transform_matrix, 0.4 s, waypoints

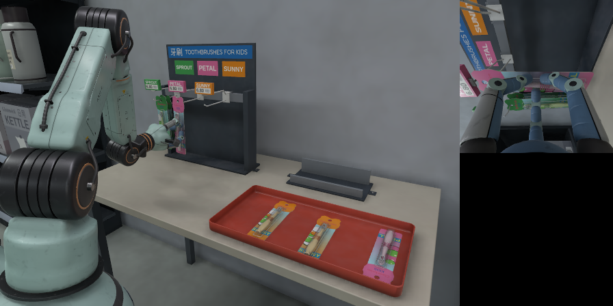R 533 235 186, 100 4 1, -1 53 -85, 20, tips 0 -16 146, 14 8 145, -20 11 147. Base. Camera -281 -535 493, 78 53 -34, 55 -83 -3
matrix: 0.038 -0.013 0.999 0.533 -0.848 0.528 0.039 0.235 -0.528 -0.849 0.009 0.186; gripper: 0.020; thumb: 0.000 -0.016 0.146; index: 0.014 0.008 0.145; middle: -0.020 0.011 0.147
base: 0.000 0.000 0.000

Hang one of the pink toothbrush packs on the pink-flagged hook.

matrix: -0.004 -0.009 1.000 0.556 -0.861 0.508 0.001 0.235 -0.508 -0.861 -0.010 0.178; gripper: 0.005; thumb: 0.000 -0.013 0.145; index: 0.012 0.007 0.144; middle: -0.013 0.007 0.144
